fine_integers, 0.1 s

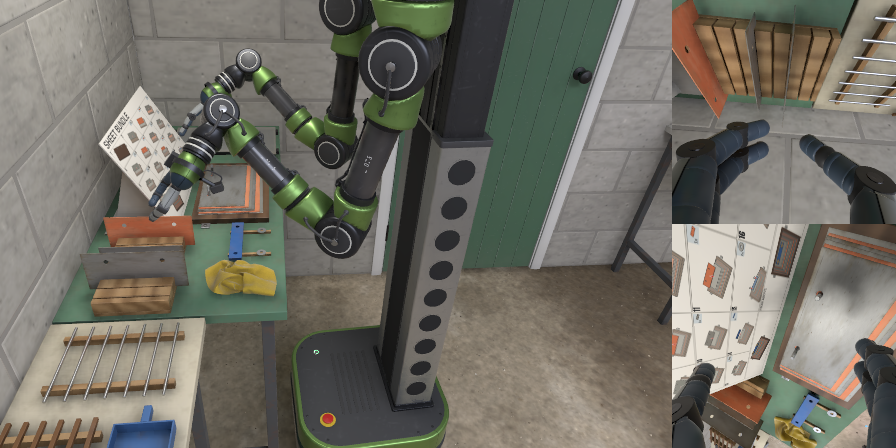R 458 -342 984, 30 22 -93, -88 -31 -36, 126, tips 0 -75 145, 12 74 146, -12 74 147. L 537 106 1020, 61 -3 -79, 6 100 1, 28, tips 0 23 145, 12 -22 146, -12 -21 147. Base. Camera 336 1022 1583, -16 -81 -56, -99 16 5
45823,-34172,98381,-22845,15756,-1734,12610,0,-7506,14528,1151,7390,14647,-1151,7424,14666,53667,10589,101977,729,24793,-158,2790,0,2334,14513,1152,-2187,14637,-1151,-2145,14675,0,0,0

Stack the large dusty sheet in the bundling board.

43264,-39888,96845,-22808,16906,-1503,12610,0,-7569,14522,1152,7366,14652,-1152,7464,14607,53645,10538,101992,734,24787,-138,2844,0,2413,14531,1151,-2180,14633,-1152,-2111,14609,1,2,2
